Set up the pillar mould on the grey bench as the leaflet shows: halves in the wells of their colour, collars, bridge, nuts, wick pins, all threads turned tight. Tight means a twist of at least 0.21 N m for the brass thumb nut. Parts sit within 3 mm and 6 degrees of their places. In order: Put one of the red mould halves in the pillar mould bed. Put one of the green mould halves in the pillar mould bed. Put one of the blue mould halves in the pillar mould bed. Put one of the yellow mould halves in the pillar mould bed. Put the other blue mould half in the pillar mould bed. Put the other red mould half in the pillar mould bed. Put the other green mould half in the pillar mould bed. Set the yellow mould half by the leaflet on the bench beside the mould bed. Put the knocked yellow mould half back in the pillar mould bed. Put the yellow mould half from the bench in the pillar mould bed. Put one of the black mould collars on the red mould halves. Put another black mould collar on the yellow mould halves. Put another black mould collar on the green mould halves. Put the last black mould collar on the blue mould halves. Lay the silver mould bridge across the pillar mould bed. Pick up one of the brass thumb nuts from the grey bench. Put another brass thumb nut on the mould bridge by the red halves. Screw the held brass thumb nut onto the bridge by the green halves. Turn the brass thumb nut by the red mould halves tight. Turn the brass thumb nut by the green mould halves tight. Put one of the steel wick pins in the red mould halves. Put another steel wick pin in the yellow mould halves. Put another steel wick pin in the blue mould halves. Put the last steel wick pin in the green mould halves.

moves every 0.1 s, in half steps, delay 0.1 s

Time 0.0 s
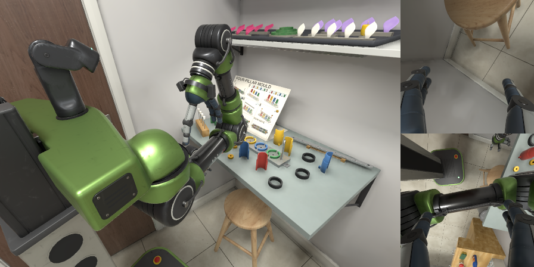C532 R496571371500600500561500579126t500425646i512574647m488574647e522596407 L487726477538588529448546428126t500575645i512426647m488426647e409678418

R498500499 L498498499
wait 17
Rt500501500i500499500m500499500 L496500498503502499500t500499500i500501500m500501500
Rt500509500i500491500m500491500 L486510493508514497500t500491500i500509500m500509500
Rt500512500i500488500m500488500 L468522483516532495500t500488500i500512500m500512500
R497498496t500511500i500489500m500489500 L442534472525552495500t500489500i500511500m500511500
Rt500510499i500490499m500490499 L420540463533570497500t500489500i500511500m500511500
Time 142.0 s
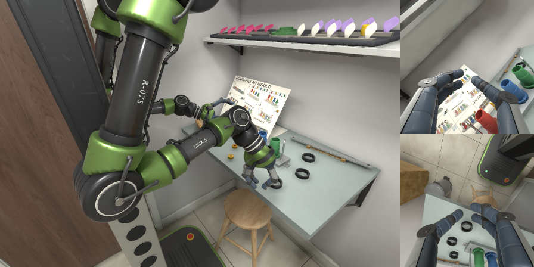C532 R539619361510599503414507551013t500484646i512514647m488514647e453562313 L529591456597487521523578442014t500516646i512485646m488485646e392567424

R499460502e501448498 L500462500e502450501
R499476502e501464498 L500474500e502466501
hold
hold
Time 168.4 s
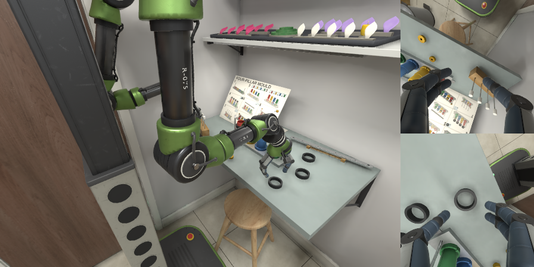C532 R565641396500600500401500488064t500459646i512540647m488540647e483570339 L479615477530595507430517570057t500537645i512464647m488463647e398562422

L445492494517590536500
L449492494516586533500
L454494494516578531500
L463496494514564525500
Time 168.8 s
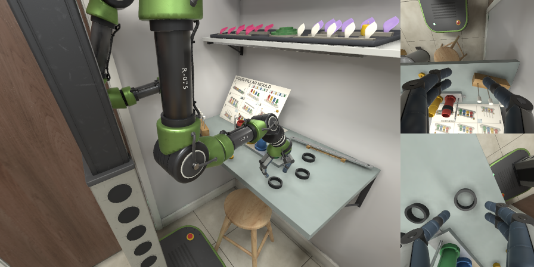C532 R565641396500600500401500488064t500459646i512540647m488540647e483570339 L471614476514599505469500595057t500537645i512464647m488463647e390558419

L471496496510548519500
L483496498507528513500
L489498499503514506500
hold
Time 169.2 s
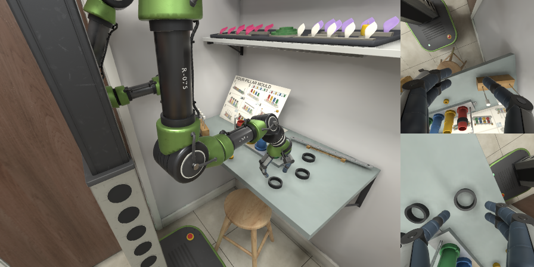C532 R565641396500600500401500488064t500459646i512540647m488540647e483570339 L467614476507599507490493599057t500537645i512464647m488463647e386556419

hold
hold
R504514493
R506532488
R507546486
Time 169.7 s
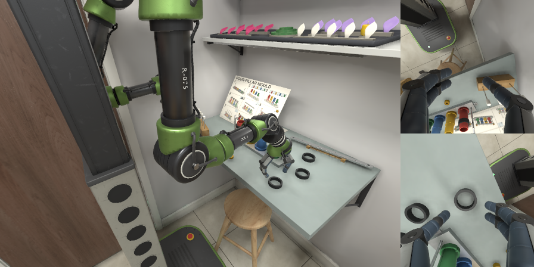C532 R566641396500600500401500488064t500459646i512540647m488540647e483570339 L467614476507599507491493599057t500537645i512464647m488463647e386556419

R505554491498500499500
R503554495
R501548498
R500532500
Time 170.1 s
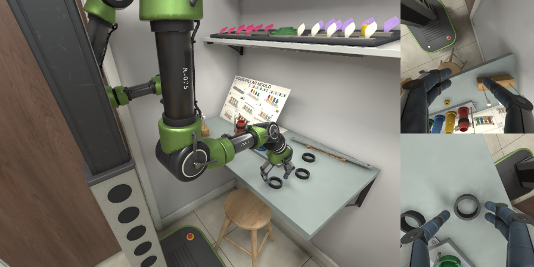C532 R567650395500600500401500488064t500459646i512540647m488540647e485570341 L467614476507599507491493599057t500537645i512464647m488463647e386556419

hold
hold
R498502499t500504500i500496500m500496500
Rt500505500i500495500m500495500
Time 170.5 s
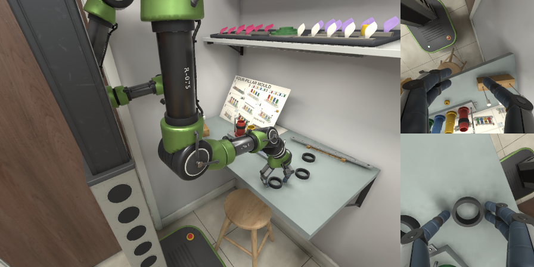C532 R567653395500600500401500488064t500459646i512540647m488540647e485570341 L467614476507599507491493599057t500537645i512464647m488463647e386556419

Rm500495500
Rt500505500i500495500m500495500
Rt500505500i500495500m500495500
Rt500505500i500495500m500495500
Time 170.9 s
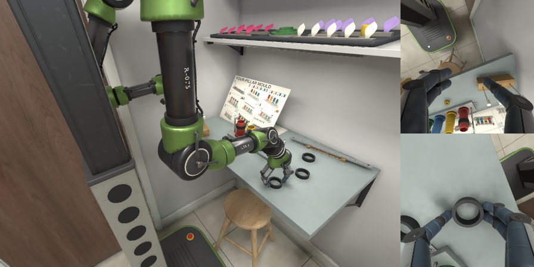C532 R567653395500600500401500488053t500465646i512535647m488535647e485570341 L467614476507599507491493599057t500537645i512464647m488463647e386556419

Rt500501500i500499500m500499500
Rt500505498i500497499m500497499
Rt500509498i500493499m500494499
Rt500513497i500491498m500491498
R498496499
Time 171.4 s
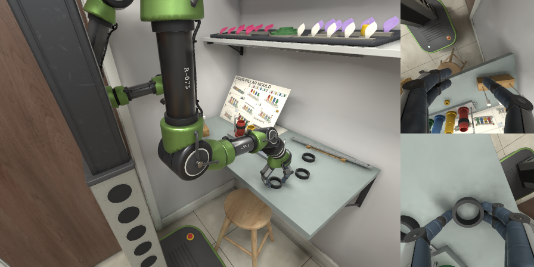C532 R567653395500600500401500488050t500467645i512533647m488534647e485570341 L467614476507599507491493599057t500537645i512464647m488463647e386556419

R498484499i500490498m500490498
R498472499
R500464500
R500466500
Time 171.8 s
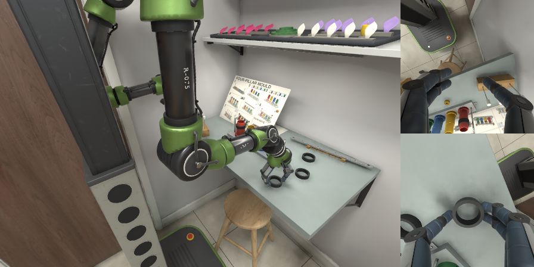C532 R567651395500600500401500488049t500467645i512533647m488533646e485570340 L467614476507599507491493599057t500537645i512464647m488463647e386556419

R500476500
hold
hold
hold
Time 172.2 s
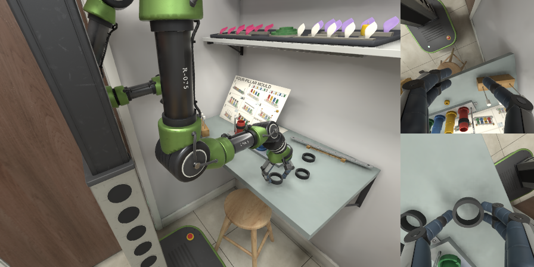C532 R567647395500600500401500488049t500467645i512533647m488533646e484570340 L467614476507599507491493599057t500537645i512464647m488463647e386556419

hold
R498476512502496501500
R496452529502492501500
R491432565503482504500
R486424601503472506500
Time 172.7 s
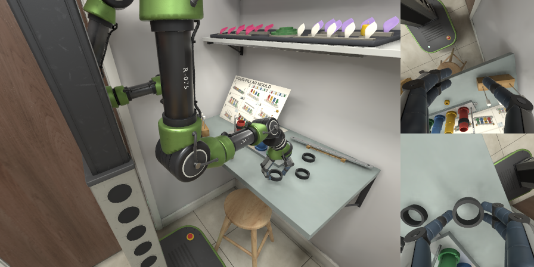C532 R566642399500600500401500484049t500467645i512533647m488533646e485570340 L467614476507599507491493599057t500537645i512464647m488463647e386556419

R482422630505464507500
R480424647507458508500
R479428656509456509500
R480432659509454509500
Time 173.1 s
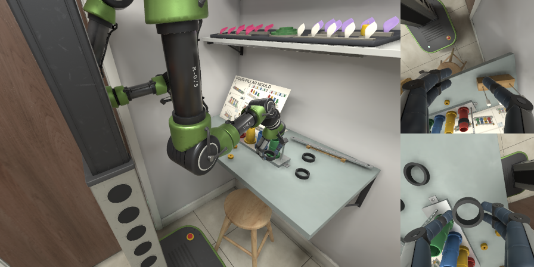C532 R564631418496600502406497466049t500467645i512533647m488533646e490571345 L467614476507599507491493599057t500537645i512464647m488463647e386556419

R483440663509452509500
R484446665509452505500
R483460667509454500500
R479472665505456494500
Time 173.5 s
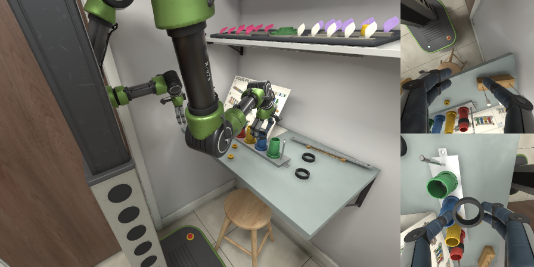C532 R561622444492600505418496443049t500467645i512533647m488533646e501570358 L467614476507599507491493599057t500537645i512464647m488463647e386556419

R479492649499464488500
R479508627492472485500
R484524586491482486500
R490532549
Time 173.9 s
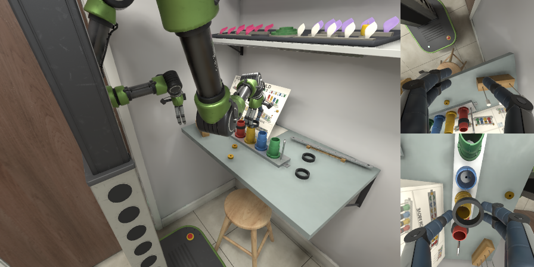C532 R558621469497600501431499427049t500467645i512533647m488533646e508564378 L467614476507600507491493599057t500537645i512464647m488463647e386556419

R494526520498496495500
L500498496
R498504499
hold
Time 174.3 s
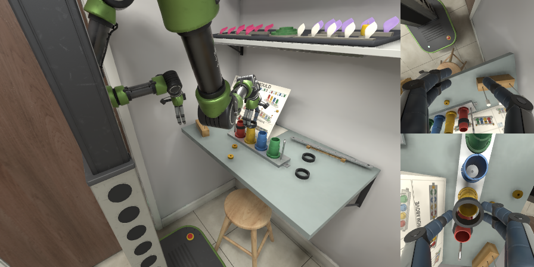C532 R557625471500600500433500426049t500467645i512533647m488533646e508563381 L467614476507600507491493599057t500537645i512464647m488463647e386555419

hold
hold
hold
hold
hold
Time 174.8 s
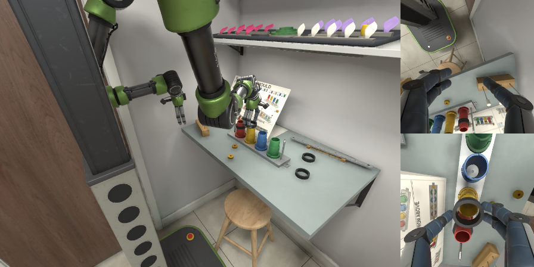C532 R557625472500600500433500426049t500467645i512533647m488533646e508563381 L467614476507600507491493599057t500537645i512464647m488463647e386556419

hold
R500498496
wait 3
R497500496
R497502496
R496506495
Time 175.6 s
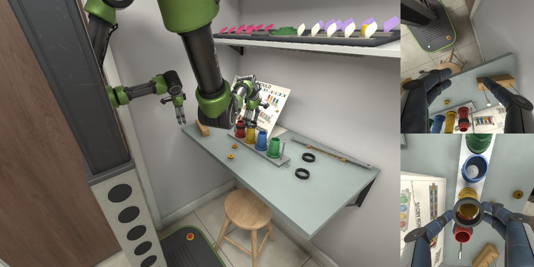C532 R557625471500600500433500426049t500467645i512533647m488533646e508563380 L467614476507600507491493599057t500537645i512464647m488463647e386556419

R497510496
R497512496
R499512497
R499512497
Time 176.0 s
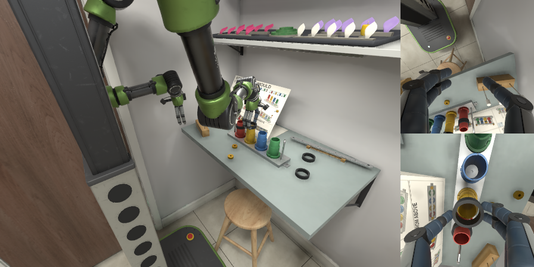C532 R557626471500600500433500426049t500467645i512533647m488533646e508563380 L467614476507600507491493599057t500537645i512464647m488463647e386556419

R499512497
R499512497
R499512497500500500500
R499512497
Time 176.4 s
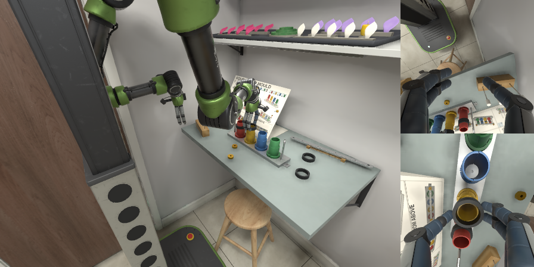C532 R557629471500600500433500426049t500467645i512533647m488533646e508563380 L467614476507600507491493599057t500537645i512464647m488463647e386556419

R499512497
R499512497
R499512497
R499512497
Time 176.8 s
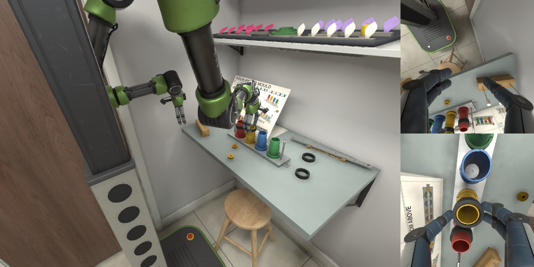C532 R557631471500600500433499426049t500467645i512533647m488533646e509563381 L467614476507600507491493599057t500537645i512464647m488463647e386556419

R499512497
R499512497
R499512497
R498512499
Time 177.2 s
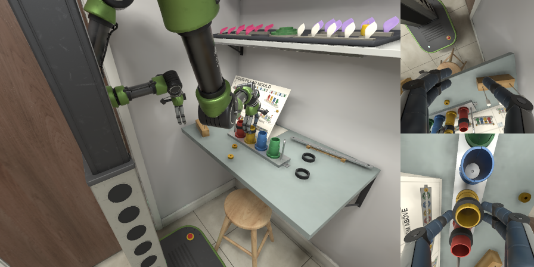C532 R557633471500600500433499426049t500467645i512533647m488533646e509563381 L467614476507600507491493599057t500537645i512464647m488463647e386556419

R498512499
R499512497
R499508497
hold
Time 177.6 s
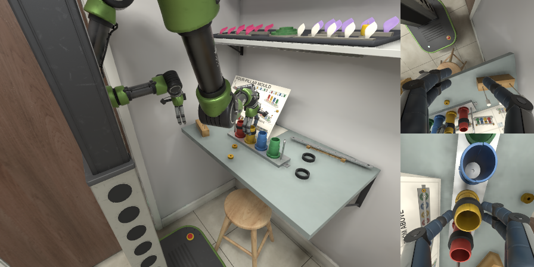C532 R557635471500600500433499426049t500467645i512533647m488533646e509562382 L467614476507600507491493599057t500537645i512464647m488463647e386556419

hold
hold
Rt500505499i500495499m500495499
Rt500501500i500500501m500500501
Rt500498500i500502500m500502500
Rt500497500i500503500m500503500
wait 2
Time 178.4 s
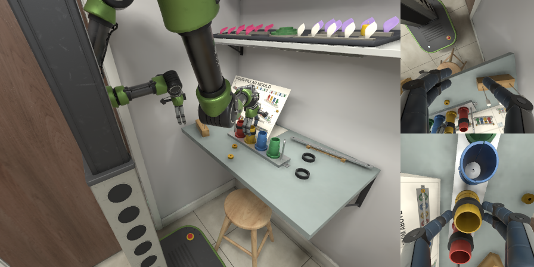C532 R557636471500600500433499426053t500465645i512535647m488535647e509562382 L467614476507600507491493599057t500537645i512464647m488463647e386556419

R499486497t500498500
R499464497
R499442497t500495500i500504500m500503500
R503428495501502503500
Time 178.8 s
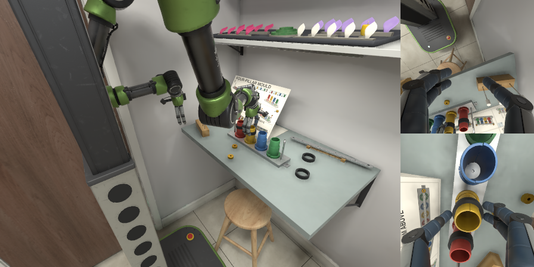C532 R557634471500600500433500426056t500463645i512536647m488537646e509563381 L467614476507600507491493599057t500537645i512464647m488463647e386556419

R522430480503504506500m500503500
R553442460507510513500
R586460439505518516500
R612476423501526519500
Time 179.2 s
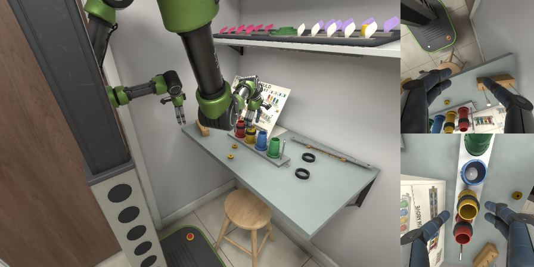C532 R560624469497600501431499428063t500459645i512540647m488539646e509563379 L467614476507600507491493599057t500537645i512464647m488463647e386556419

R629490414495532518500
R634500408492536516500
R634508403488538514500
R631516399487538511500
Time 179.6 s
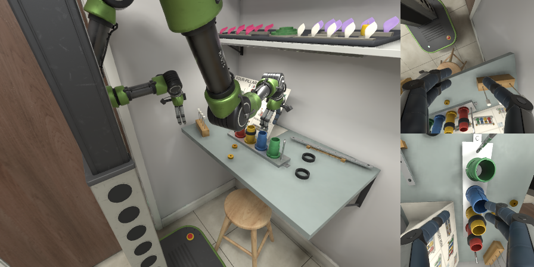C532 R579621456487599502421491439064t500459645i512540647m488539646e518562378 L467614476507600507491493599057t500537645i512464647m488463647e386556419

R620526391489538508500
R603538380491540504500
R573548369493540496500
R536558361496538487500
